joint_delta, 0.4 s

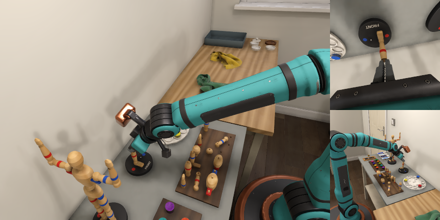R joints -22 -4 118 -21 29 30, 691 218 121, 63 7 -77, -12 99 0, 4. Camera 324 562 679, 41 -66 -63, -88 -48 -7

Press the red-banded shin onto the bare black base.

R500504510494486506496
